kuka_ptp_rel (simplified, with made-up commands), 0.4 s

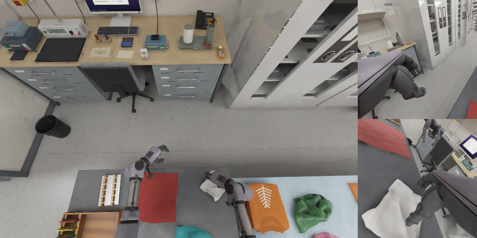R joints -30 5 102 40 -53 -65, 214 -211 840, -4 1 -100, 64 77 -2, 79, tips 11 -6 124, 24 88 125, 5 88 126, -11 41 66, -27 38 60. L joints -13 -4 92 54 -48 -51, 374 82 890, 8 -47 -88, -86 42 -30, 43, tips 15 -18 124, 23 -76 125, 5 -76 125, -11 -40 66, -27 -37 59. Torso joints 687. Base. Camera 220 -2 1777, 41 -1 -91, -3 -100 0

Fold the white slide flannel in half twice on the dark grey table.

R: PTP_REL {A1 -3.93, A2 -3.30, A3 0.86, A4 -7.67, A5 10.27, A6 13.06}
R: GRIP(78.4)
L: PTP_REL {A1 0.02, A2 0.05, A3 0.01, A4 0.02, A5 -0.01, A6 0.03}
L: GRIP(43.1)
